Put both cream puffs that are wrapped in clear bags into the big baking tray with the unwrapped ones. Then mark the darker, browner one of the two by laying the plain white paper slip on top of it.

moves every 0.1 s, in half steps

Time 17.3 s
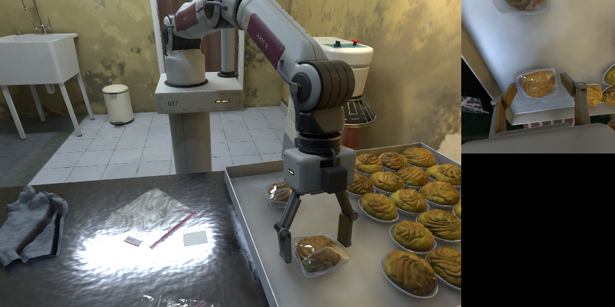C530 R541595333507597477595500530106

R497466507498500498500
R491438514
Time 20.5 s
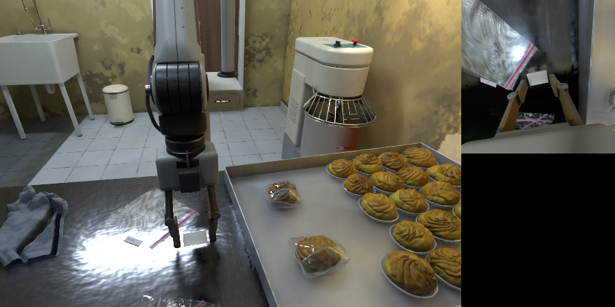C530 R485598342502599490598500521056

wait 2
R500504500500500500490
R500504500500500500490
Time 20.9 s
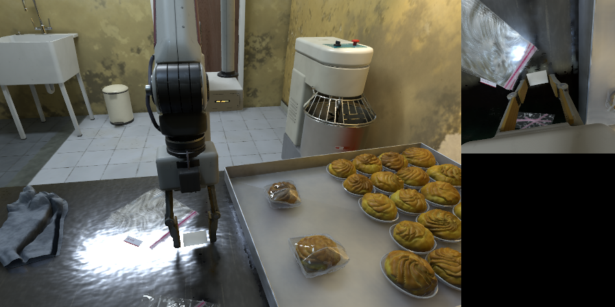C530 R485598342502599490598500521056

R500504500500500500490
R500504500500500500474
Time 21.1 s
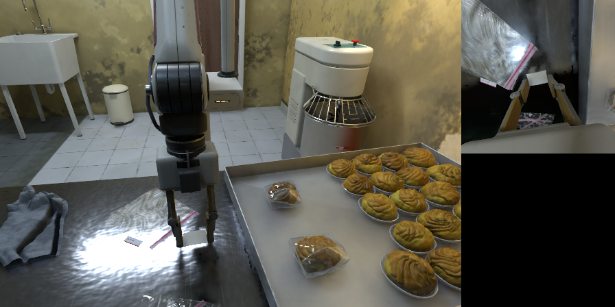C530 R485598342502600490598500521046

hold
hold
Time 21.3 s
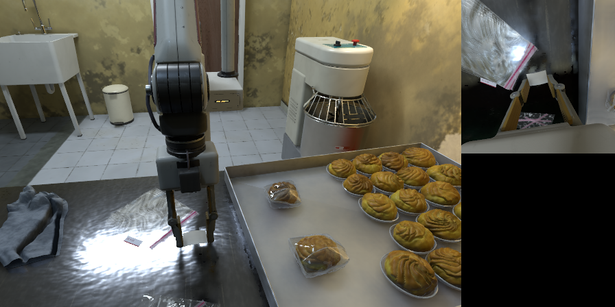C530 R485598342502600490598500521043

hold
hold
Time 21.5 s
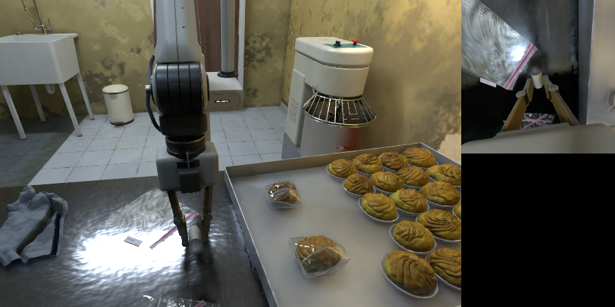C530 R485598342502600490598500521026

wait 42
R500494500
R500478500
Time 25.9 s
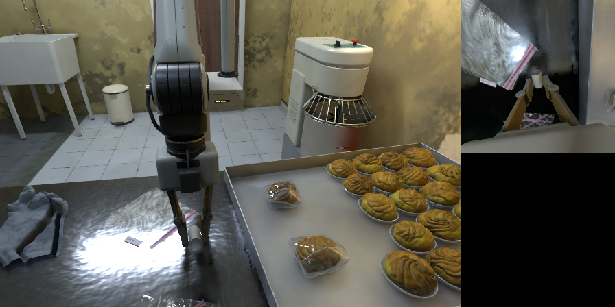C530 R485598343502600490598500521026

R502454500
R504432501
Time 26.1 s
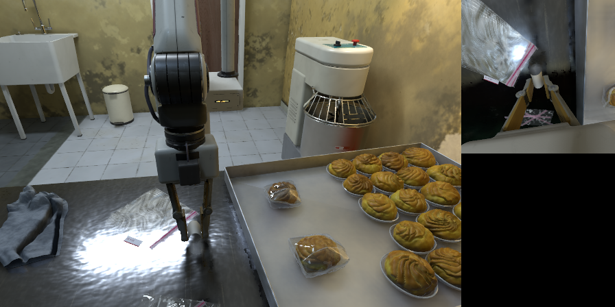C530 R485593343502599490598500521026

R509426506
R519432510
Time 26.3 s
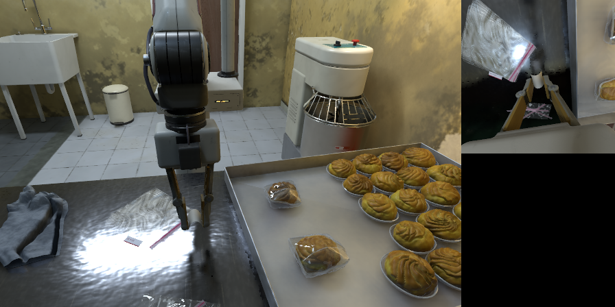C530 R486586343502599490598500521026

R519454512
R512476508
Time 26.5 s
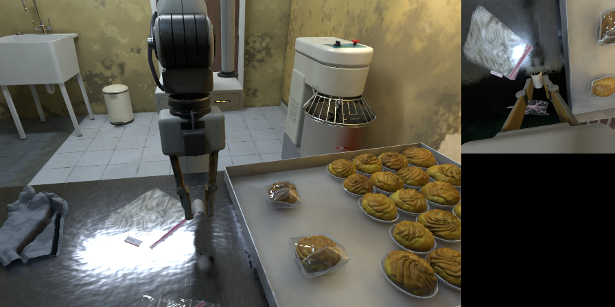C530 R488582344502599490598500521026

hold
hold
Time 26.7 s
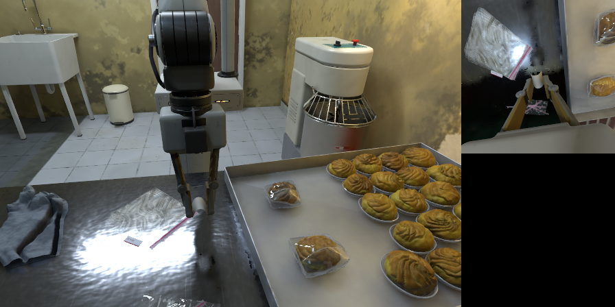C530 R488581344502599490598500521026

hold
hold
R523492513
